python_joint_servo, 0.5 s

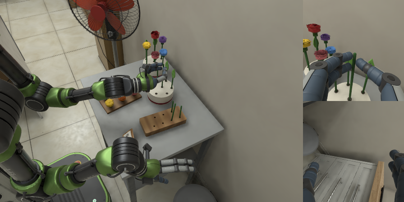R joints 29 -12 139 0 -106 0, 447 -422 891, 76 -42 -49, 43 -24 87, 126, tips 0 -75 146, 12 74 147, -12 74 147. L joints -38 9 103 -38 -31 128, 652 -35 973, 94 35 -8, 35 -94 0, 6, tips 0 13 146, 12 -10 147, -12 -10 147. Torso joints 523. Base. Camera 213 -594 1606, 36 52 -77, 83 -55 2
right.servo_j([0.504, -0.207, 2.417, 0.002, -1.852, 0.002])
right.gripper.move(0.126)
right.move_thumb(0.000, -0.075, 0.146)
right.move_index(0.012, 0.074, 0.147)
right.move_middle(-0.012, 0.074, 0.147)
left.servo_j([-0.669, 0.161, 1.789, -0.660, -0.543, 2.226])
left.gripper.move(0.006)
left.move_thumb(0.000, 0.013, 0.146)
left.move_index(0.012, -0.010, 0.147)
left.move_middle(-0.012, -0.010, 0.147)
torso.move(0.523)
base.move(0.000, 0.000, 0.000)

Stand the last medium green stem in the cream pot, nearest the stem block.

left.servo_j([-0.855, 0.157, 1.777, -0.822, -0.610, 2.369])
left.gripper.move(0.017)
left.move_thumb(0.000, 0.018, 0.146)
left.move_index(0.012, -0.016, 0.147)
left.move_middle(-0.012, -0.017, 0.147)
